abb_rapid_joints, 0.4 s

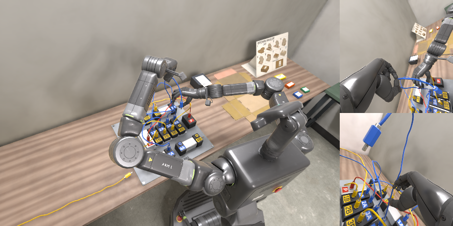R joints 99 22 -98 98 55 -23 55, 506 133 1035, 14 49 -86, 58 67 47, 29, tips 15 23 125, 24 67 126, 6 67 125, -12 80 121, -36 58 103. L joints -36 122 74 96 124 -60 -5, 473 209 1268, 21 -20 -96, -68 68 -29, 0, tips 17 -38 107, 19 -52 108, 7 -45 63, -10 -43 56, -22 -42 51. Torso joints 275. Base. Camera -169 534 1863, 57 -31 -76, -37 -92 10
T_ROB_R: MoveAbsJ [99.0,22.1,-97.5,98.4,55.4,-23.5,55.1], vmax, fine, tool0;
T_ROB_R: g_MoveTo 29.3;
T_ROB_R: Set_thumb [15.4,22.9,124.8];
T_ROB_R: Set_index [23.6,67.2,125.6];
T_ROB_R: Set_middle [6.2,67.2,124.9];
T_ROB_R: Set_ring [-12.3,80.4,121.2];
T_ROB_R: Set_little [-36.2,58.1,103.2];
T_ROB_L: MoveAbsJ [-36.5,121.8,73.5,96.0,123.7,-60.0,-5.0], vmax, fine, tool0;
T_ROB_L: g_MoveTo 0.0;
T_ROB_L: Set_thumb [17.0,-38.1,106.6];
T_ROB_L: Set_index [19.0,-52.3,108.1];
T_ROB_L: Set_middle [6.6,-44.9,62.6];
T_ROB_L: Set_ring [-10.4,-42.5,56.0];
T_ROB_L: Set_little [-21.8,-41.6,51.2];
Set_torso [274.6];
Set_base [0.0,0.0,0.0];

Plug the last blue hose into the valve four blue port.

T_ROB_R: MoveAbsJ [99.0,22.1,-97.5,98.5,55.3,-23.5,55.1], vmax, fine, tool0;
T_ROB_R: g_MoveTo 29.5;
T_ROB_R: Set_thumb [15.4,22.2,124.8];
T_ROB_R: Set_index [23.6,66.9,124.8];
T_ROB_R: Set_middle [6.2,67.1,124.9];
T_ROB_R: Set_ring [-12.3,80.6,121.2];
T_ROB_R: Set_little [-39.6,56.5,102.7];
T_ROB_L: g_MoveTo 0.4;
T_ROB_L: Set_thumb [18.2,-46.7,101.7];
T_ROB_L: Set_index [20.4,-44.3,103.2];
T_ROB_L: Set_middle [6.6,-44.1,63.2];
T_ROB_L: Set_ring [-10.6,-42.2,56.1];
T_ROB_L: Set_little [-21.1,-40.8,51.8];
Set_base [0.0,-0.1,0.0];
